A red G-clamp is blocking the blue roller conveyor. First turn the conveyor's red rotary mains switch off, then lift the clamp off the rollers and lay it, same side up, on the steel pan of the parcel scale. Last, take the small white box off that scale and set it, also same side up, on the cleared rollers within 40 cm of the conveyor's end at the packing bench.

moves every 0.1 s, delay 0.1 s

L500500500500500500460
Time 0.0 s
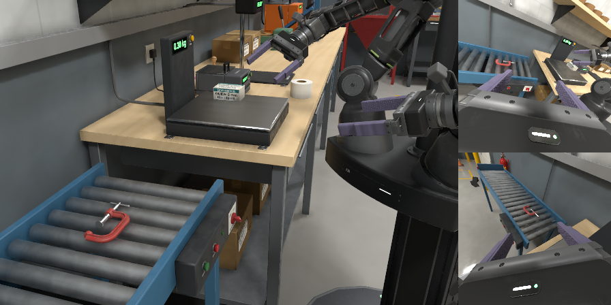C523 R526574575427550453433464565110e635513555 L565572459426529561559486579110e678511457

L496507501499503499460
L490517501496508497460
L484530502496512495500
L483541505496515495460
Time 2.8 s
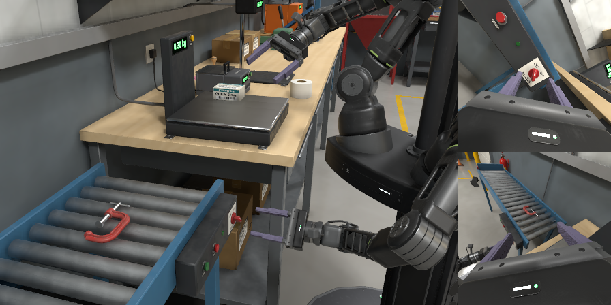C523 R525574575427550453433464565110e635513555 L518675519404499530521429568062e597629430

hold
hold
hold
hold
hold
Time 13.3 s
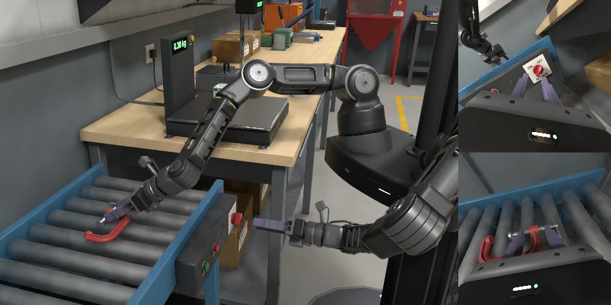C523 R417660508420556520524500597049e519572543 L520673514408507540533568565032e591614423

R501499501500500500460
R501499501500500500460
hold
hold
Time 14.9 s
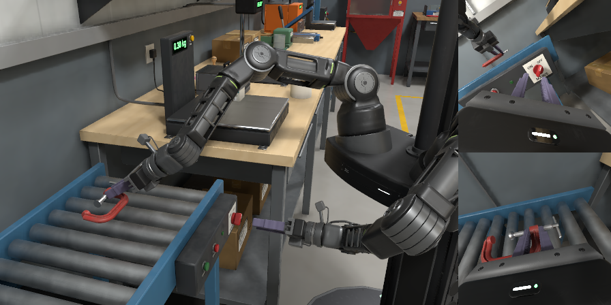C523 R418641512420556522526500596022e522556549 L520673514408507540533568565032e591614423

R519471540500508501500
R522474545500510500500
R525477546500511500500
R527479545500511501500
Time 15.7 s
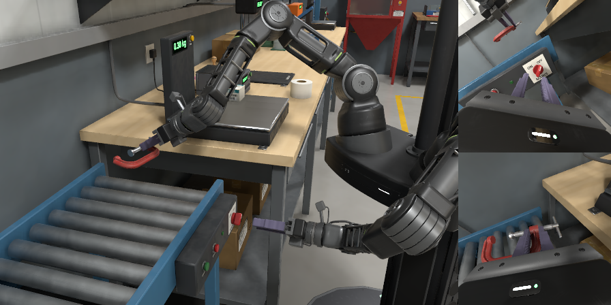C523 R440622550430555545554500584022e535532567 L520673514408507540533568565032e591614423

R532482544499513500500
R532483544499512501500
R533483544500512501500
R534483544500513500500
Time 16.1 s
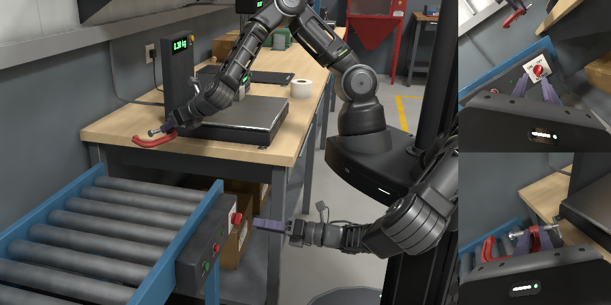C523 R454615570438555556568500573022e545523573 L520673514408507540533568565032e591614423

R534483544500513500500
R534484544500513500500
R534484544499513500500
R534485544499513501500
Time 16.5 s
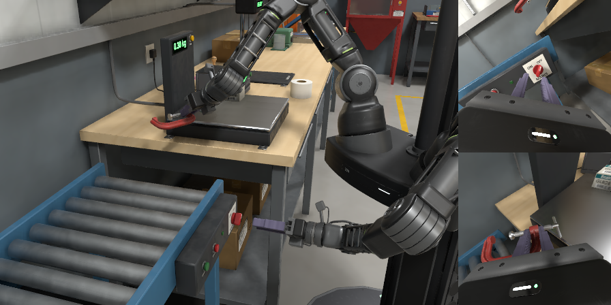C523 R468609589451556567580500559022e556515577 L520673514408507540533568565032e591614423

R534486544500513501500
R534487544500513500500
R533489544499513500500
R533493545500513501500
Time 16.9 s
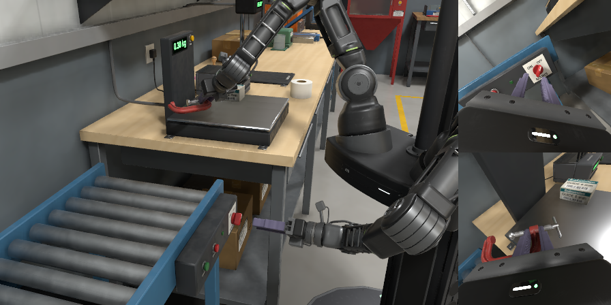C523 R482604609465556575590500543022e567511580 L520673514408507540533568565032e591614423

R531499543500512501500
R526510537500510501500
R520518528500508501500
R512522516500505500500
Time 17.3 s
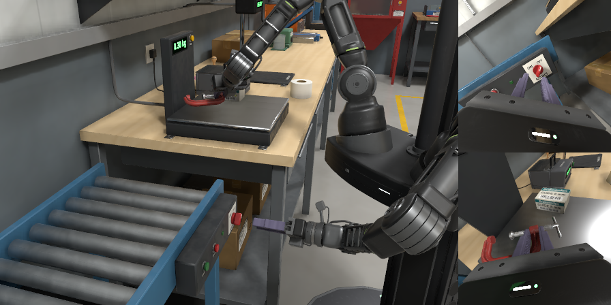C523 R493609626476556579596501528022e569511581 L520673514408507540533568565032e591614423

R505521505
R502515500
R502508499
R502503499
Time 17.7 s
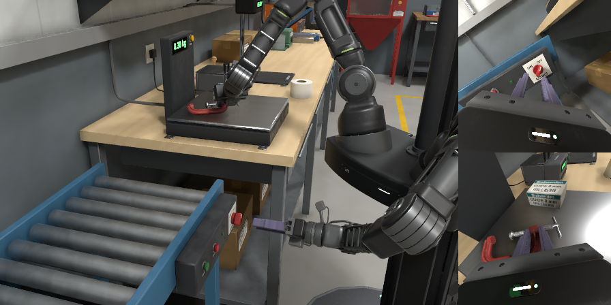C523 R494617628478556580596500527022e563514583 L520673514408507540533568565032e591614423

hold
hold
hold
hold
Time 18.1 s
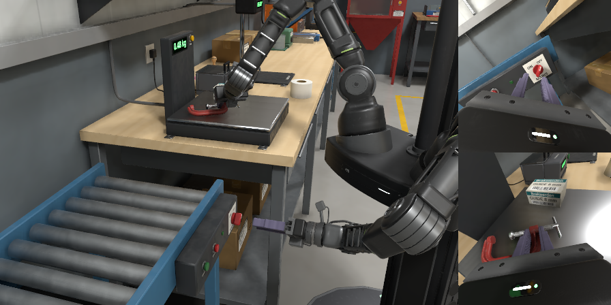C523 R494617628478556580596500527022e563514583 L520673514408507540533568565032e591614423

R502499499
hold
hold
R502499499500500501520
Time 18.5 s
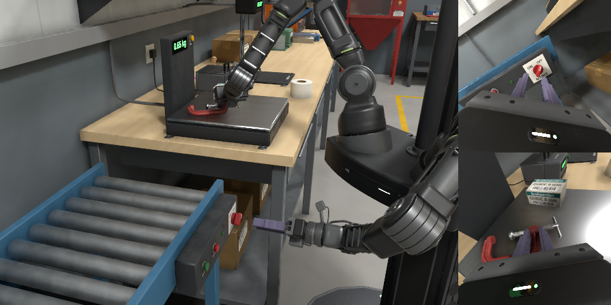C523 R494617627478556580596500527022e563514583 L520673514408507539533568565032e591614423

hold
hold
hold
hold
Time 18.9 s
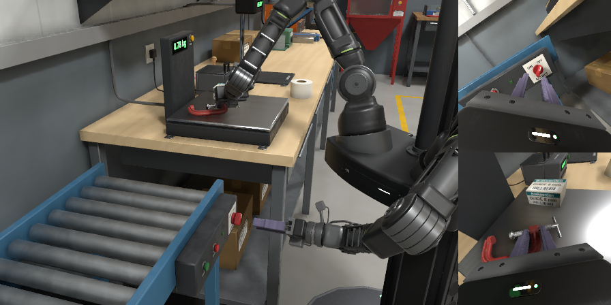C523 R495617627477556580596501527038e563514583 L520673514408507540533568565032e591614423

hold
R502492497
R503478491
R504467489499498499540
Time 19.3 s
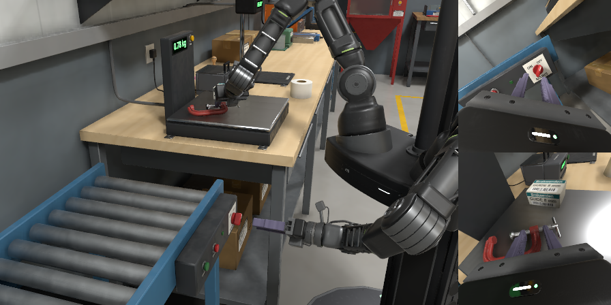C523 R495613626477556580596501527042e566512582 L520674514408507540533568565032e591614423

R504463490498495499540
R503469499497491498540
R501482510496487497540
R500493519495484497540
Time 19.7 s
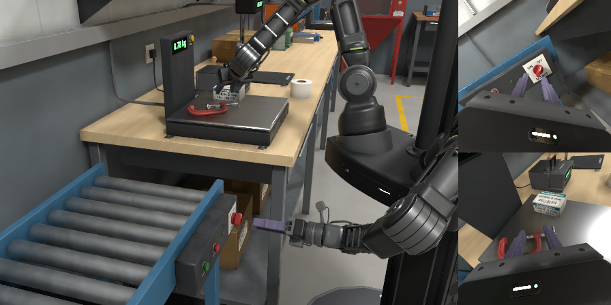C523 R496600625469560574592499540053e582506579 L520673514408507540533568565032e591614423

R501497524494483497540e528494491
R505497530494483498540
R509496536495483499500
R513494539497482501500
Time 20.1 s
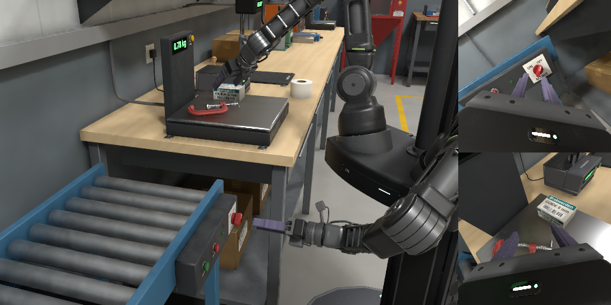C523 R497600639454567558578500562089e593504576 L520673514408507540533568565032e591614423

R518491539499483503500
R520490535500483504500e503498494
R518490529502483505500e495499497
R515492523503483505500
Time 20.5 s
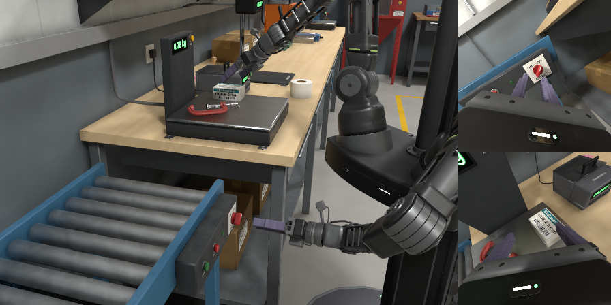C523 R505596654437564544559503581102e595503574 L520673514408507540533568565032e591614423

R512493519503483505500
R510497514503485505500
R506501510503486504500
R502505508503489503500
